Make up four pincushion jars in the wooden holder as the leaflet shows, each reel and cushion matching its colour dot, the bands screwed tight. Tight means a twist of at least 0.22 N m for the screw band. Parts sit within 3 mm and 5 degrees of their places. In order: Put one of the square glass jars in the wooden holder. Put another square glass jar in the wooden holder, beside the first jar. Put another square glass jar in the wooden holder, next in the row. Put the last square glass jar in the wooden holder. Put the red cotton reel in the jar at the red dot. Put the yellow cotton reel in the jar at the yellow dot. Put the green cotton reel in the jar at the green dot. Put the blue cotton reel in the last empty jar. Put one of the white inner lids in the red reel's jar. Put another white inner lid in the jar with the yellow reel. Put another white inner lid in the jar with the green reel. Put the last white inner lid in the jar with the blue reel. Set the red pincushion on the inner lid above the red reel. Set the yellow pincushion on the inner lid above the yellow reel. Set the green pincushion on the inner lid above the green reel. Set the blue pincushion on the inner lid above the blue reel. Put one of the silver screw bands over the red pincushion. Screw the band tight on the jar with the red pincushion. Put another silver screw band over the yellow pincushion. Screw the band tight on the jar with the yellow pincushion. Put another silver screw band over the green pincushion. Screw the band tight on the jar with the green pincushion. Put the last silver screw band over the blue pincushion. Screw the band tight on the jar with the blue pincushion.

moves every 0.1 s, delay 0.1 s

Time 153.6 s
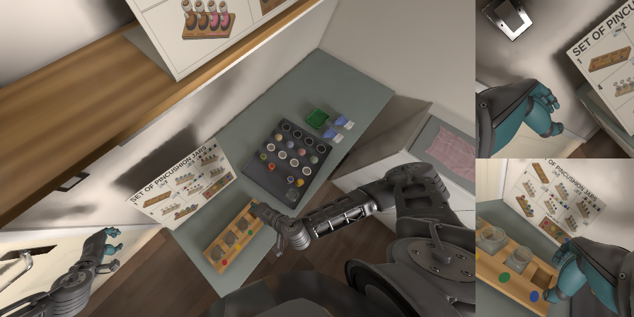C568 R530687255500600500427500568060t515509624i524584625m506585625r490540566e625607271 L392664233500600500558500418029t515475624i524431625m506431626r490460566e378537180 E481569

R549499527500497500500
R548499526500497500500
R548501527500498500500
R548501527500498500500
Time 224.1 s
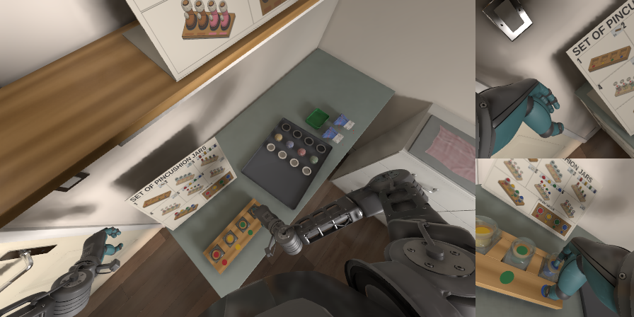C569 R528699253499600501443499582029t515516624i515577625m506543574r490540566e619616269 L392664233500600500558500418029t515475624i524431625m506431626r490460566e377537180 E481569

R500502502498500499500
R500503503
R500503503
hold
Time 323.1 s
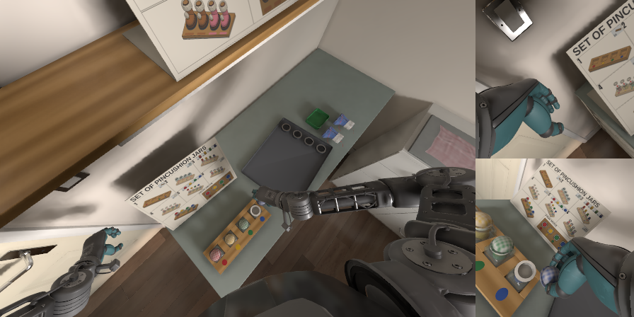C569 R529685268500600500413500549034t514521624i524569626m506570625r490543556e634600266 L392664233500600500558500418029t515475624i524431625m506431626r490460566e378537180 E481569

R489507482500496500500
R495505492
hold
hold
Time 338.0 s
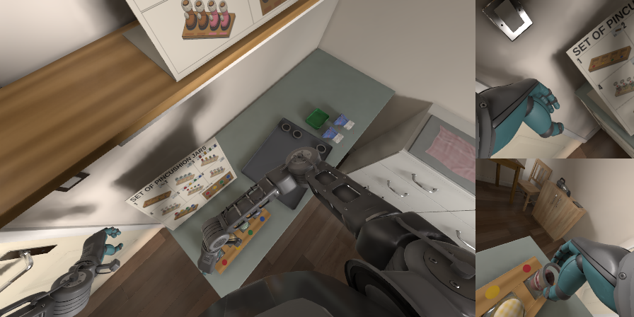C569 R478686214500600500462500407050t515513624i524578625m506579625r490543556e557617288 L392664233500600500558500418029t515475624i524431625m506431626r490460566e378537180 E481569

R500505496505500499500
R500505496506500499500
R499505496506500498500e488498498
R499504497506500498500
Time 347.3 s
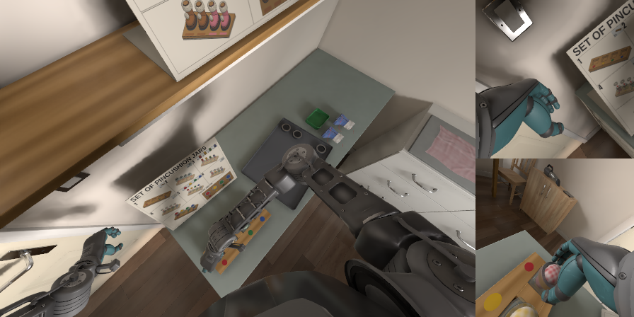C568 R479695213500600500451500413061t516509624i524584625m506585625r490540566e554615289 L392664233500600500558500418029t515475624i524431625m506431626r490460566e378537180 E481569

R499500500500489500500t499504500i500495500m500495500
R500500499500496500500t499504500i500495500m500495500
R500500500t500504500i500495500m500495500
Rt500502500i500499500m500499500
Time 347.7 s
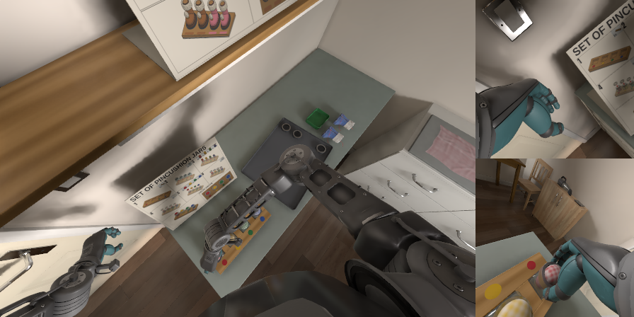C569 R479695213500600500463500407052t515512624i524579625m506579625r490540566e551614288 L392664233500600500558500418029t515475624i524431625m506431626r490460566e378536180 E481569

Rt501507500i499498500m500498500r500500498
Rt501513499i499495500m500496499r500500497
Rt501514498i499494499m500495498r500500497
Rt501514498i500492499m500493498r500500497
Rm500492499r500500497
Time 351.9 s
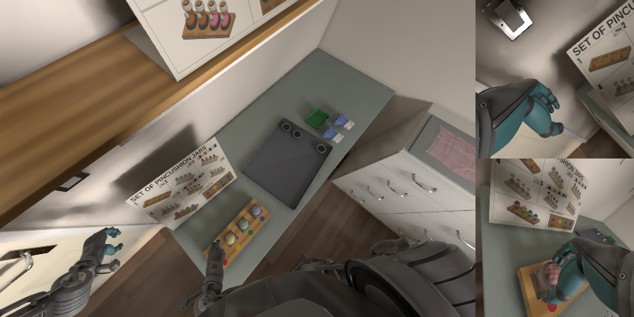C569 R479695213500600500501500600065t515507624i523587625m507587625r490540566e567644207 L392664233500600500558500418029t515475624i524431625m506431626r490460566e378537180 E481569

R499500500500449500500e532505551
R500500499499446500500m500499500
R500500500499445500500e525496561
R500499500499445500500
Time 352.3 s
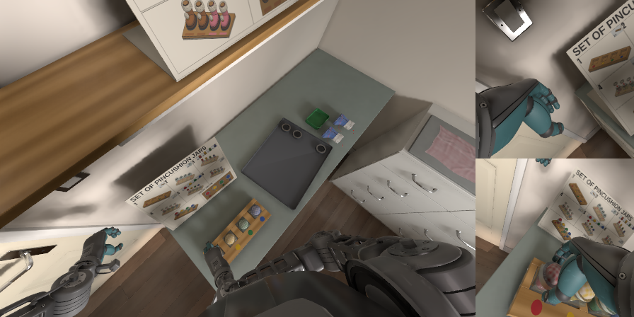C568 R478695213501600500432500573065t515507624i523587625m507587625r490540566e579646227 L392664233500600500558500418029t515475624i524431625m506431626r490460566e377537180 E481569

R500499501499446500500e507486568
R500500500499446500500
R499500501499446500500e483474572
R499499501498447500500
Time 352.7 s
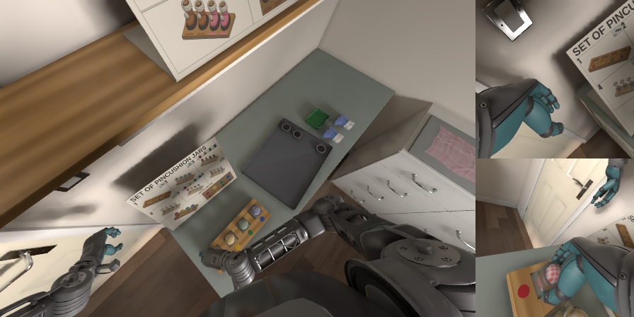C568 R479695213500600501400500499065t515507624i523587625m507587625r490540566e583641255 L392664233500600500558500418029t515475624i524431625m506431626r490460566e377537180 E481569

R499499502498450500500
R499499501498454499500
R499499500499458499500t500504500i500496500m500496500
R499500501499463499500t500506500i500495500m500495500e452462527
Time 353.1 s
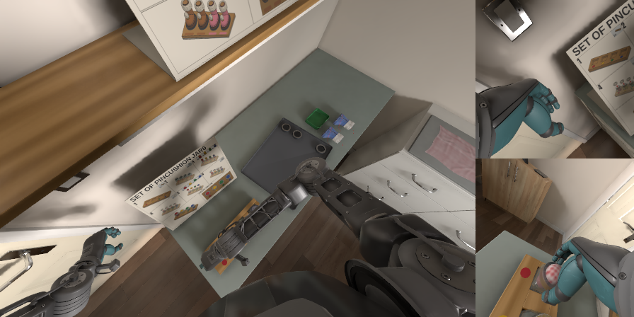C568 R479695213500600501426500433065t515507624i523587625m507586625r490540566e567625282 L392664233500600500558500418029t515475624i524431625m506431626r490460566e377537180 E481569

R500500501499470499500i500495500m500495500e468479510
R499500499499481500500t500505500i500495500m500495500
Rt500504500i500495500m500495500
Rt500499500i500495500m500495500
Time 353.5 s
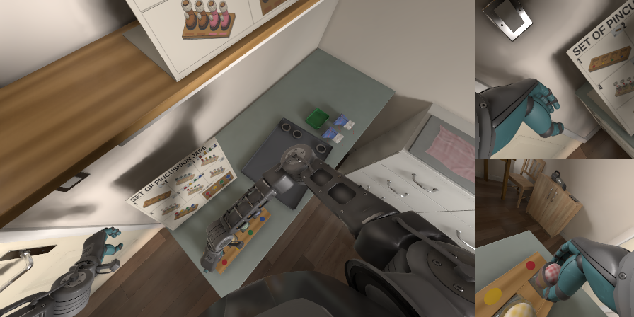C569 R479695213499600500456500410053t515512624i523581625m507580626r490540566e553614289 L392664233500600500558500418029t515475624i524431625m506431626r490460566e378537180 E481569

Rt500502500i500499500m500499499e503503498
R500500500500511499500t500508500i500498500m500497499r500500499e518514494
R500500501500524499500t501515499i500496500m500496499r500500497
R501500500500535500500m500494499
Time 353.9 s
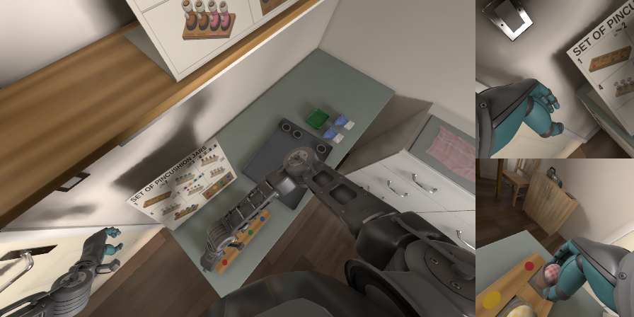C568 R479695213501600500446500416051t515513624i524580625m507579625r490540565e555617287 L392664233500600500558500418029t515475624i524431625m506431626r490460566e378537180 E481569

R500500500500542501500t501514498i499493499m499492498r500500497
R500501499500546501500t501513498i499492499m499491498r500500497
R499500500501549501500
R499500500501552500500r500500497
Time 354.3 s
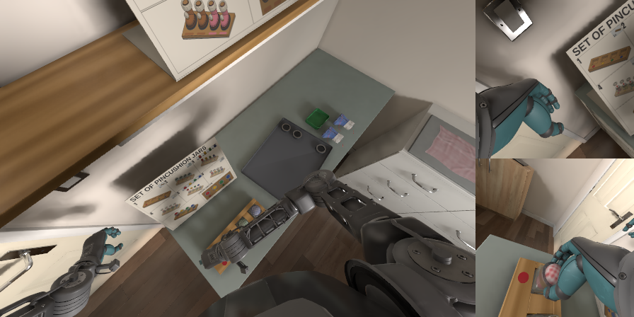C568 R478695213500600499407500464050t515514624i524579625m506579625r490541561e575631274 L392664233500600500558500418029t515475624i524431625m506431626r490460566e378537180 E481569

R499500500501553500500
R499500500501554501500m500493499r500501497e512519427
R500500500502554501500
R500500500502549500500e491508439
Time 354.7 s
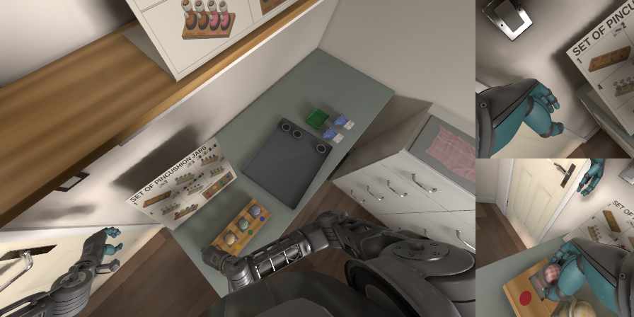C569 R478695213500600499409500542050t515514624i524579625m506579625r490541558e586643243 L392664233500600500558500418029t515475624i524431625m506431626r490460566e378537180 E481569

R500500500501539500500r500501499
R500500500501527500500t501508499i500496499m500495499
R500500500501514500500t500501500i500499500m500499500r500500501
Rt500498500i500502500m500502500r500499501
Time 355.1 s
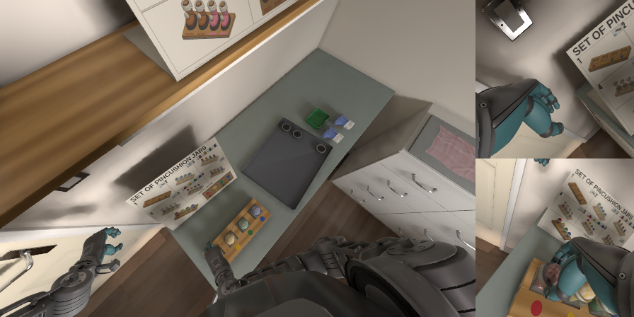C569 R478696214500600499442500581051t515513624i524579625m506579625r490542557e582646222 L392664233500600500558500418029t515475624i524431625m506431626r490460566e378537180 E481569

Rt500497500i500504500m500504500
Rt500494500i500507500m500508500r500499501
Ri500506500m500506500r500499504
Rt500497500r500499506
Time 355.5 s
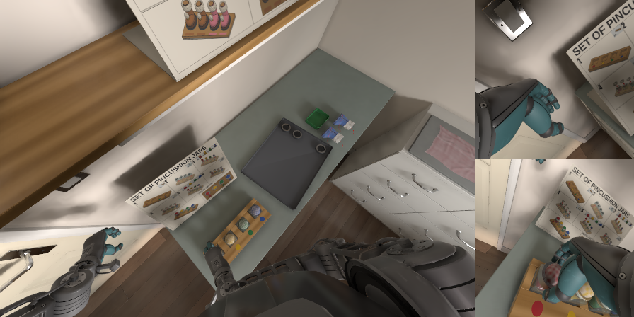C569 R478696214500600500443500582062t515508624i524585625m506585626r490541558e581646221 L392664233500600500558500418029t515475624i524431625m506431626r490460566e377537180 E481569

Rr500500506
Rr500500504
hold
Rr500500501
hold
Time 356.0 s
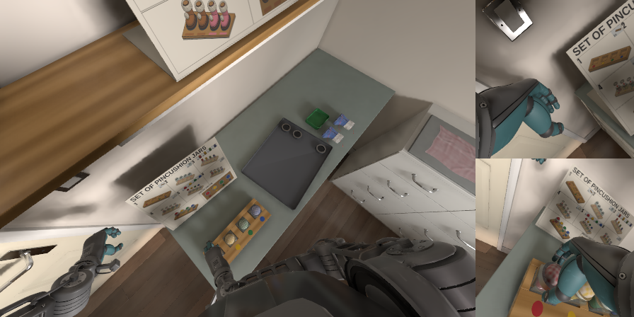C569 R478696214500600500443500582065t515507624i524587625m506587626r490540566e581646221 L392664233500600500558500418029t515475624i524431625m506431626r490460566e377537180 E481569

hold
Rt500506500i500494500m500495500
hold
Rt500505500i500495500m500495500
Rt500504500i500495500m500495500
Rt500504500i500495500m500495500
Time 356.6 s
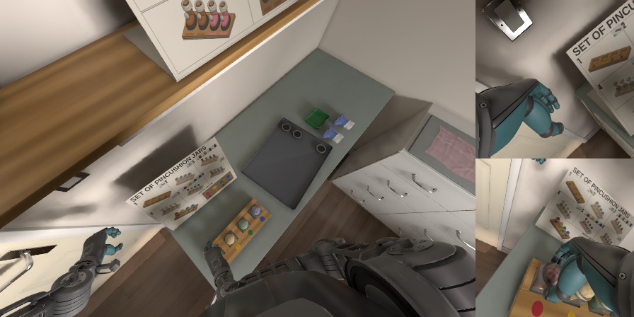C569 R478696214500600500443500582054t515512624i524581625m506582626r490540566e581646221 L392664233500600500558500418029t515475624i524431625m506431626r490460566e377537180 E481569

Rt500499500i500499500m500494500
Rt501509500i499496500m500496499
R500500500t502522497i499490499m500491497r500500497
Rt503534492i498485497m499486495
Rt502533492i498484497m499485495r500500497
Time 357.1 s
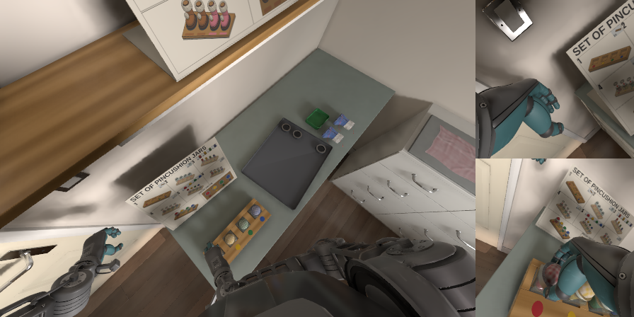C569 R478696214500600500443500582050t515514624i524578625m506579625r490540564e581646221 L392664233500600500558500418029t515475624i524431625m506431626r490460566e377537180 E481569

Rt502534491i498482497m499483495r500500497
hold
Rr500500497
Rr500501497
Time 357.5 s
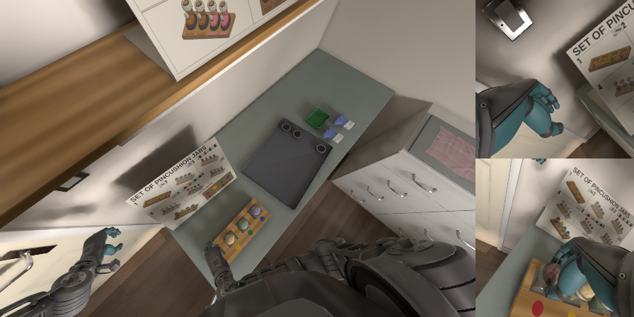C569 R478696214500600500443500582048t515515624i524578625m506578625r490540560e581646221 L392664233500600500558500418029t515475624i524431625m506431626r490460566e377537180 E481569

R500499501500501500500
R500499501500504500500
R500500500500508500500r500501498
R499500500501509500500
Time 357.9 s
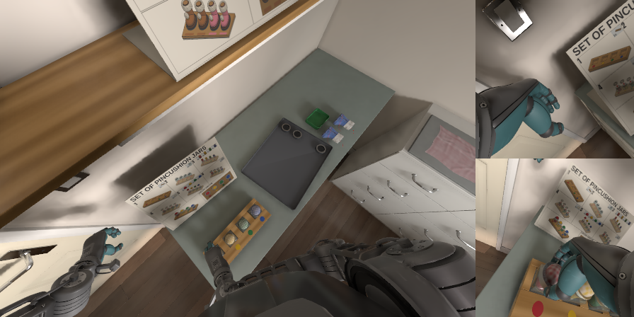C569 R478695214500600499446500584048t514515624i524578625m506578625r490541558e581646220 L392664233500600500558500418029t515475624i524431625m506431626r490460566e377537180 E481569

R500500500501508500500
R500500501500508500500
R500500501500509500500
R500500500500509500500
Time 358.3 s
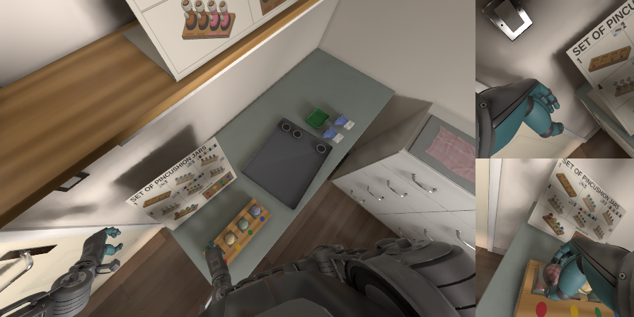C569 R478696214500600500457500590048t513514624i524577625m506578625r490542556e578645216 L392664233500600500558500418029t515475624i524431625m506431626r490460566e377537180 E481569

R500500500501508500500
R500500500501509500500
R500500501500509500500t507534491r500501500e493500495
R500500501500509500500
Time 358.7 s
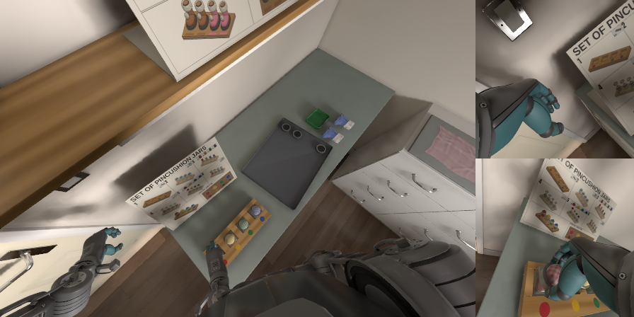C569 R478696214500600500469500595048t512514624i524577625m506579625r490542556e576645212 L392664233500600500558500418029t515475624i524431625m506431626r490460566e378537180 E481569

R500500500500508500500
R500500500500509500500
R500500500500509500500
R500500500500509500500
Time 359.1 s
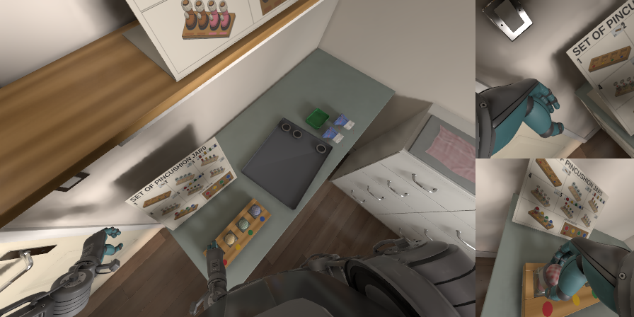C568 R478696214499600500481500598048t512514624i524577625m506579625r490543556e573645210 L392664233500600500558500418029t515475624i524431625m506431626r490460566e378537180 E481569

R501500500500508500500t509534491
R501500500500506500500
R501500500500504499500
R500500500500504499500t511534491
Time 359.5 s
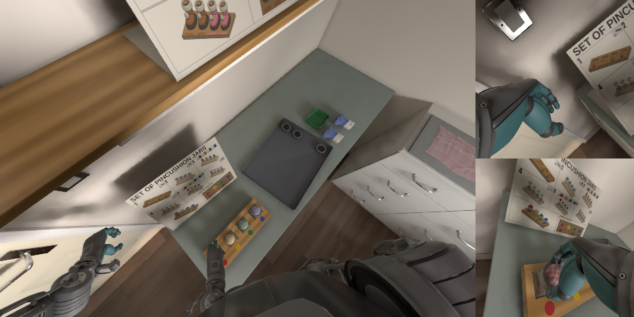C569 R478696214499600500490500599048t511515624i525577625m506579625r490543556e571644207 L392664233500600500558500418029t515475624i524431625m506431626r490460566e378537180 E481569

R500500500500504500500
R501500500500504500500
R500500500500504500500
R500500501500504500500t512534491i496483496
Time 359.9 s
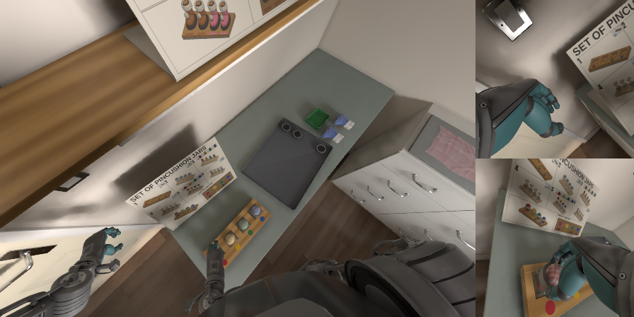C568 R478696214500600500494500600048t511515624i526577626m505579625r490543556e570644206 L392664233500600500558500418029t515475624i524431625m506431626r490460566e378537180 E481569

R500500500500499500500
hold
Rt513534491i496482496
R500500500
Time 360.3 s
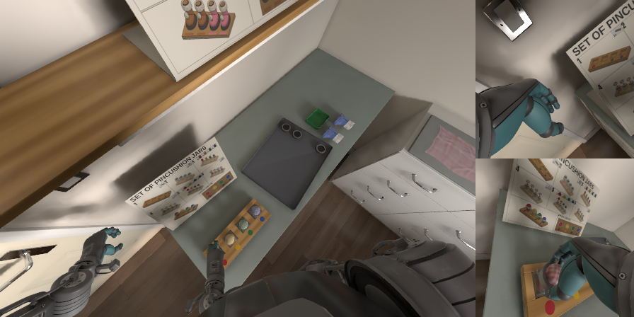C568 R478696214500600500492500600048t512515624i525577625m505578625r490543556e571644206 L392664233500600500558500418029t515475624i524431625m506431626r490460566e378537180 E481569

hold
Rt508521496i497489498m500490498
Rt501504500i499498500m500498500
Rt500498500i500502500m500502500
Rt500497500i500504500m500504500
Rt501492500i500507500m500508500r500499501
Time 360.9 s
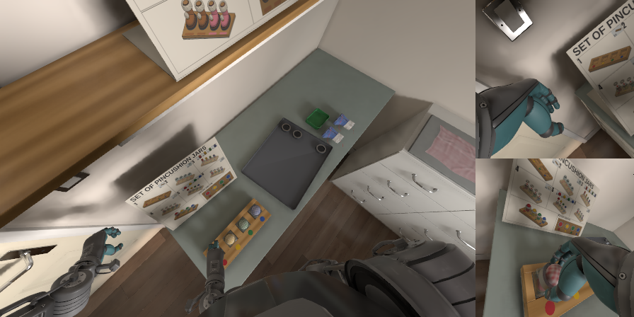C568 R478696214500600500493500600053t511512624i526579625m505580625r490543556e571644206 L392664233500600500558500418029t515475624i524431625m506431626r490460566e378537180 E481569

Rt503491500i499509500m501509500r500499505
Rt503495500i499505500m501504500r500499505
Rt502500500m501500500r500499505
Rr500499505
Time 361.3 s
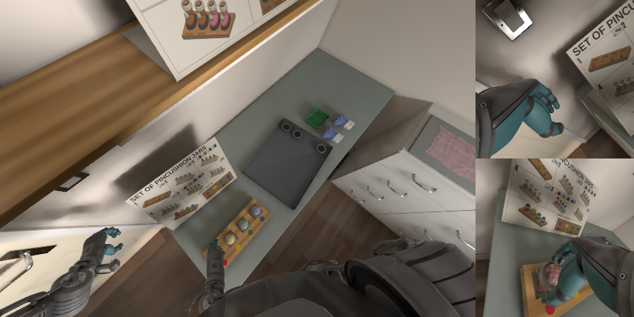C569 R478696214500600500494500600068t514505624i525587625m506588625r490542561e570644206 L392664233500600500558500418029t515475624i524431625m506431626r490460566e378537180 E481569

R500495500i499500500r500499504
R500484500r500499503
R503475504
R510472514500499500500
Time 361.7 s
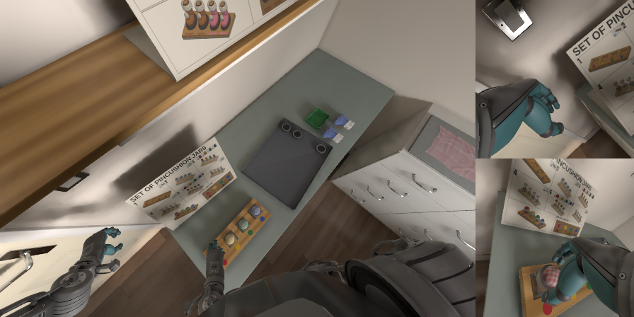C568 R478691214500600500494500600066t515506624i524587625m506587625r490540566e571644205 L392664233500600500558500418029t515475624i524431625m506431626r490460566e378537180 E481569

R519478526
R526489536500498499500e527503522
R530497542e532502526
R532499545500499500500e535499526
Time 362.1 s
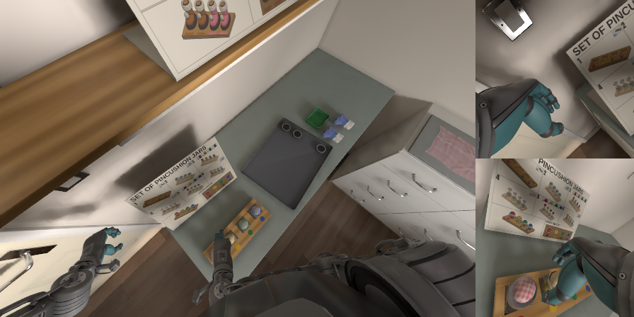C569 R487684226500600500491500600066t515506624i524587625m506587625r490540566e579644210 L392664233500600500558500418029t515475624i524431625m506431626r490460566e378537180 E481569

R532500544500499500500
R532500543500498500500
R532500543
R532500544501499500500e534489526
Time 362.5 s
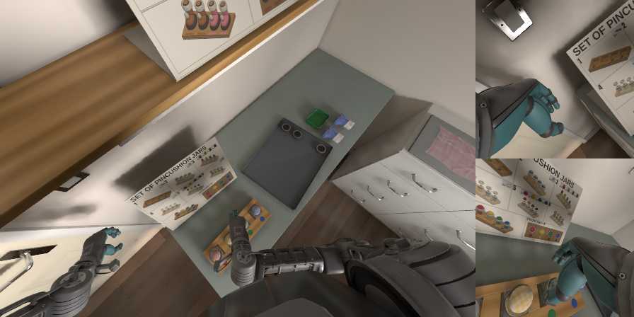C569 R502683245500600499489501599066t515506624i524587625m506587625r490540566e594643221 L392664233500600500558500418029t515475624i524431625m506431626r490460566e378537180 E481569

R531500544501498500500e533486527
R532499544e532483525
R532500544500499500500e532481524
R532500544500499500500e531479523
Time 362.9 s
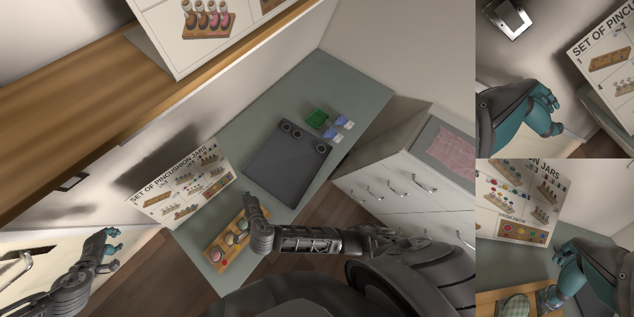C568 R516683264500600500487500599066t515506624i524587625m506587625r490540566e609637232 L392664233500600500558500418029t515475624i524431625m506431626r490460566e378537180 E481569

R532499544500498500500e529476522
R532499544e528474522
R532500544500499500500e526473521
R532500544500499500500e524471520
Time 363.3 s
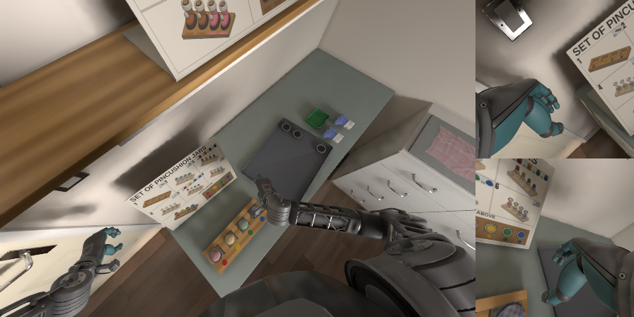C569 R530683283500600500484500599066t515506624i524587625m506587625r490540566e623626242 L392664233500600500558500418029t515475624i524431625m506431626r490460566e378537180 E481569

R532499544501498500500
R532499544
R532500543500499500500
R532500544500499500500
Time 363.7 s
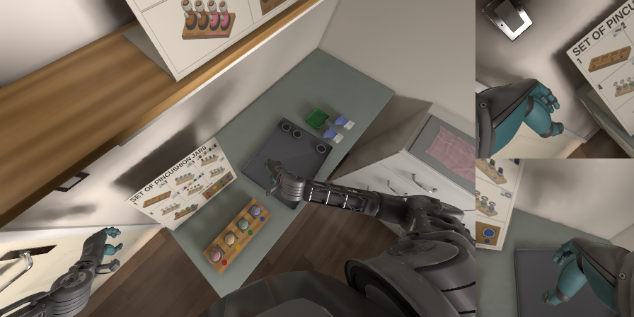C568 R544684302500600500482500598066t515506624i524587625m506587625r490540566e632614249 L392664233500600500558500418029t515475624i524431625m506431626r490460566e378537180 E481569

R532499544500498500500
R532499544
R532499544500499500500
R532500543500499500500
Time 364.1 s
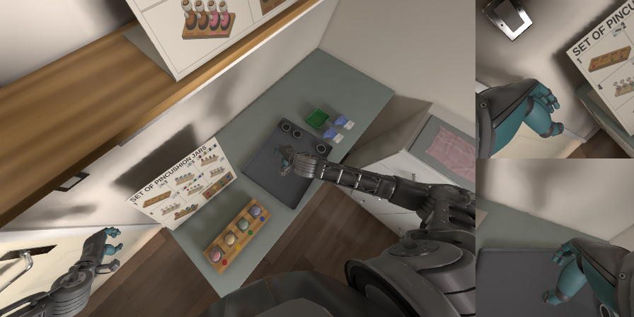C568 R558684321500600500480500598066t515506624i524587625m506587625r490540566e637603255 L392664233500600500558500418029t515475624i524431625m506431626r490460566e378537180 E481569

R532499544501498500500
R532499544
R532500543500499500500
R533500543500499500500
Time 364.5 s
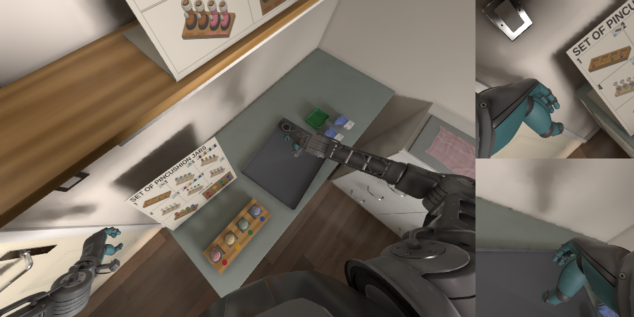C568 R572683340500600500477500597066t515506624i524587625m506587625r490540566e639598259 L392664233500600500558500418029t515475624i524431625m506431626r490460566e378537180 E481569

R533499544501498500500
R532499544
R531502542500499500500
R528509540500499500500
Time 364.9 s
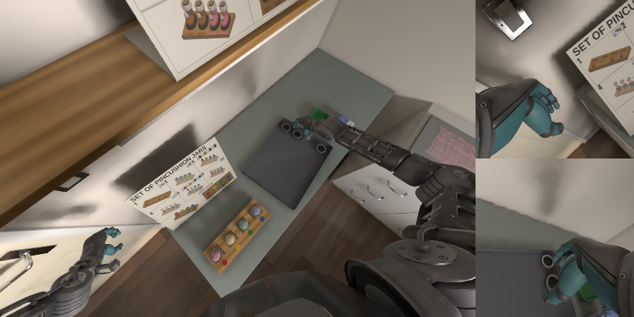C568 R586684359500600500475500597066t515506624i524587625m506587625r490540566e636597264 L392664233500600500558500418029t515475624i524431625m506431626r490460566e378537180 E481569

R523519532501498499500
R514533519
R506538507e480518510
R501532501500499500500
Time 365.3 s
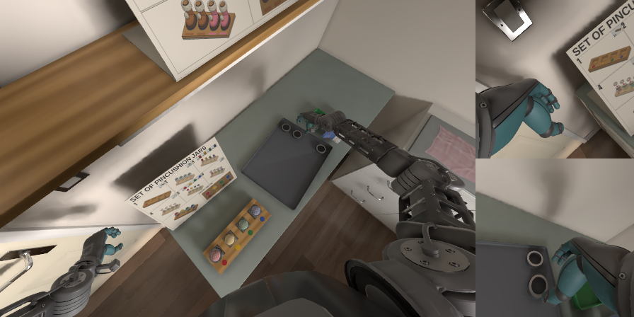C568 R595694371500600500473500596066t515506624i524587625m506587625r490540566e628604271 L392664233500600500558500418029t515475624i524431625m506431626r490460566e378537180 E481569

R501520501
R500510500
hold
hold
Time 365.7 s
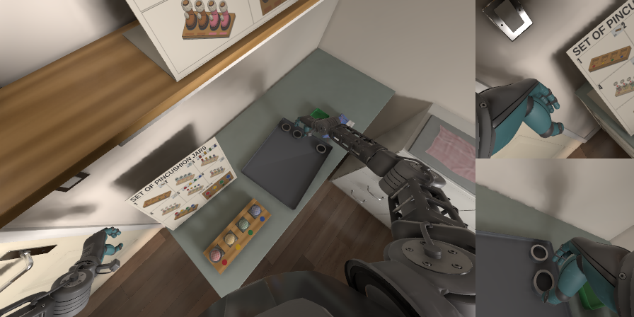C569 R595701371500600500472500596066t515506624i524587625m506587625r490540566e623608273 L392664233500600500558500418029t515475624i524431625m506431626r490460566e378537180 E481569

hold
hold
R500508500500499499500
R500516500
R499520499500499500500
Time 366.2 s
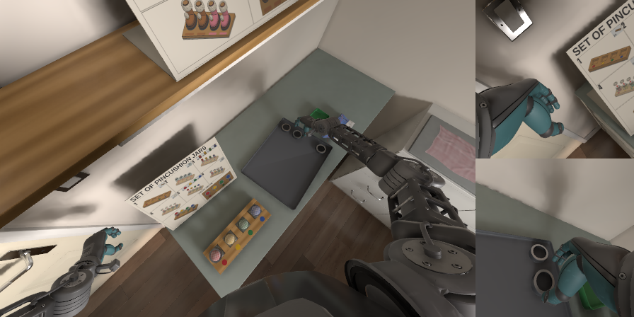C568 R595703371500600500471500596066t515506624i524587625m506587625r490540566e622609273 L392664233500600500558500418029t515475624i524431625m506431626r490460566e377537180 E481569

R500520499
R501516500
R500511500
R500505500
